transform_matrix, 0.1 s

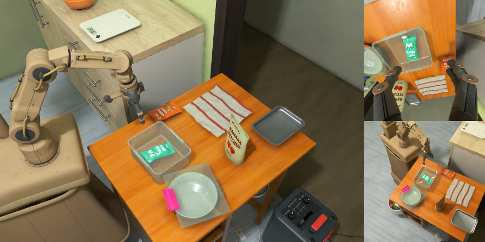R 408 -15 994, 10 1 -100, -6 100 0, 85, tips 0 -51 123, 10 49 124, -10 49 124. Camera 291 -746 1773, 24 61 -76, 93 -37 -1
matrix: -0.994 -0.057 0.095 0.408 -0.057 0.998 0.007 -0.015 -0.096 0.002 -0.995 0.994; gripper: 0.085; thumb: 0.000 -0.051 0.123; index: 0.010 0.049 0.124; middle: -0.010 0.049 0.124

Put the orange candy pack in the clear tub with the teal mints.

matrix: -0.984 -0.084 0.159 0.438 -0.081 0.996 0.027 0.017 -0.161 0.014 -0.987 0.965; gripper: 0.073; thumb: 0.000 -0.040 0.124; index: 0.010 0.042 0.125; middle: -0.010 0.042 0.125
